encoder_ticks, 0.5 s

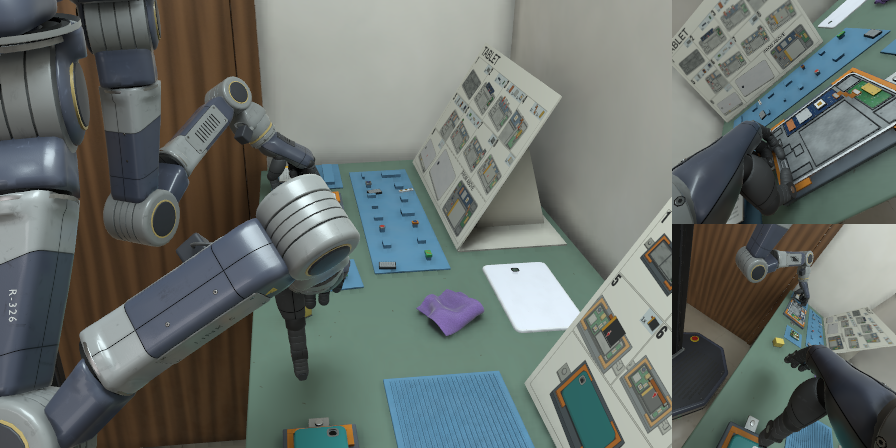R joints 82 33 -74 116 80 -105 -62, 318 -185 115, 0 9 -100, 3 100 9, 96, tips 15 -12 123, 21 106 124, 4 106 125, -13 107 122, -28 104 102. L joints 98 -2 -36 111 31 -88 -56, 322 412 13, 2 0 -100, -100 -2 -2, 6, tips 17 -31 107, 18 -60 108, 6 -44 66, -10 -42 59, -22 -40 53. Torso joints 582. Base. Camera 324 -816 559, 5 90 -44, 100 -7 -3
2986,2429,1202,3365,2963,857,1348,96,15,-12,123,21,106,124,4,106,125,-13,107,122,-28,104,102,3158,2023,1635,3305,2405,1045,1413,6,17,-31,107,18,-60,108,6,-44,66,-10,-42,59,-22,-40,53,582,0,0,2048

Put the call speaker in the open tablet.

2986,2429,1202,3365,2963,857,1348,96,15,-12,123,21,106,124,4,106,125,-13,107,122,-28,104,102,3149,2038,1632,3325,2409,1026,1442,7,17,-30,107,18,-63,108,6,-44,68,-10,-42,60,-22,-40,54,582,0,0,2048
